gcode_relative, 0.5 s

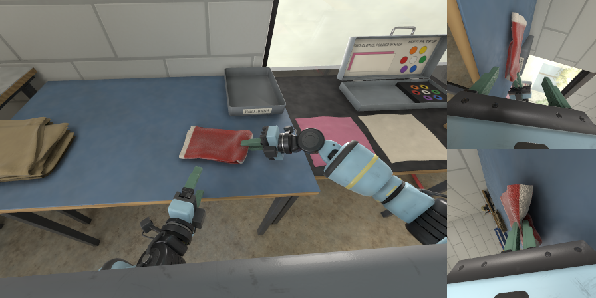R 572 -108 840, 35 83 -44, -17 -40 -90, 8. L 415 48 880, 94 -29 -19, 19 -5 98, 88. Base. Head -4 52. Camera 179 -5 1327, 62 -4 -79, -7 -100 0

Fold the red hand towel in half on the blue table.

T1 G91 G1 X1.9 Y0.1 Z0.1 A0.0 B0.0 C0.0 S4.2
M100 (base) -3.2 0.0 0.0
